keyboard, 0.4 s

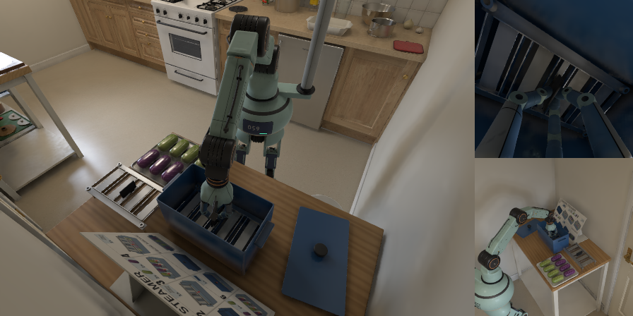R -63 663 391, -8 99 -9, -85 -1 53, 2, tips 0 -11 147, 6 5 146, -6 5 146. Base. Camera 750, 0 72 69, 100 0 0

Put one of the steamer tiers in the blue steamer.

> f1 z16 thumb 0 -8 0 index 9 4 1 middle -8 4 1
